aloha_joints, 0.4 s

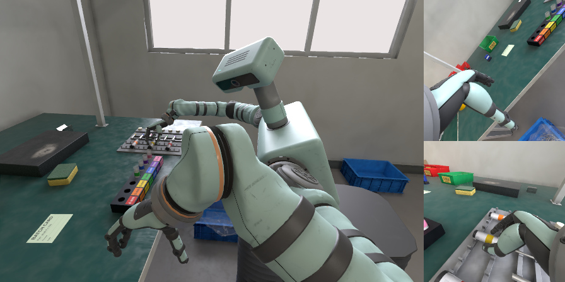R joints 67 73 -33 97 108 -55 53, 662 -211 29, -7 64 -76, 99 11 0, 14, tips 13 21 104, 13 59 106, 6 37 62. L joints -44 74 107 128 139 -103 53, 355 434 194, 0 0 -100, -100 0 0, 81, tips 13 10 103, 18 -89 104, 3 -90 105. Torso joints 48. Base. Camera 224 648 494, 17 -88 -44, -98 -19 1
[-0.770, 1.289, 1.875, 2.239, 2.428, -1.796, 0.924, 1.00, 0.013, 0.010, 0.103, 0.018, -0.089, 0.104, 0.003, -0.090, 0.105, 1.166, 1.281, -0.569, 1.691, 1.880, -0.956, 0.917, 0.18, 0.013, 0.021, 0.104, 0.013, 0.059, 0.106, 0.006, 0.037, 0.062, 0.048, 0.000, 0.000, 0.000]

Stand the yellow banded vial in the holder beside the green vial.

[-0.770, 1.289, 1.875, 2.239, 2.428, -1.795, 0.924, 1.00, 0.013, 0.010, 0.103, 0.018, -0.089, 0.104, 0.003, -0.090, 0.105, 1.161, 1.279, -0.569, 1.691, 1.877, -0.951, 0.913, 0.12, 0.013, 0.025, 0.104, 0.013, 0.052, 0.105, 0.006, 0.037, 0.062, 0.048, 0.000, 0.000, 0.000]
